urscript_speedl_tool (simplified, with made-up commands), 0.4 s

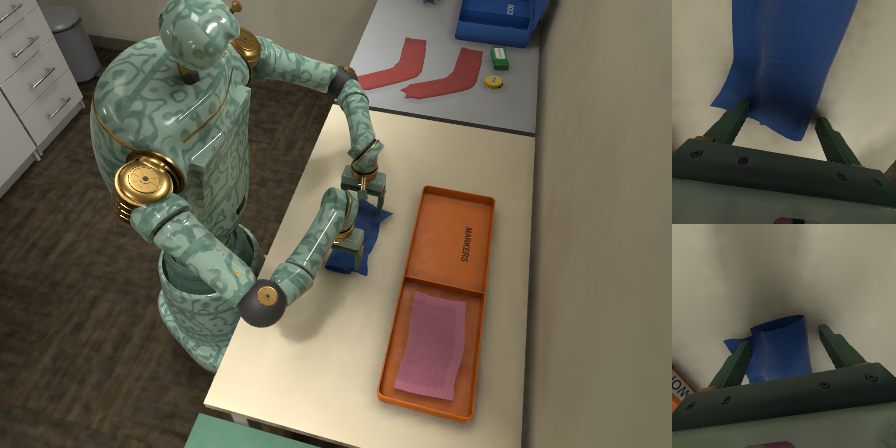R -5 1074 737, -1 100 -1, -95 -1 32, 88. L 60 1075 922, -1 100 0, -95 -1 31, 88. Base. Camera 1091, -1 78 62, 100 1 0

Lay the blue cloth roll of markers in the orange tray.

right: speedl(in_tool([0.001, 0.001, 0.001, 0.00, 0.00, 0.00]), a=5)
right: rq_move(144)
left: speedl(in_tool([0.001, 0.001, 0.000, 0.02, -0.01, 0.00]), a=5)
left: rq_move(143)
set_base([0.000, 0.000, 0.000])
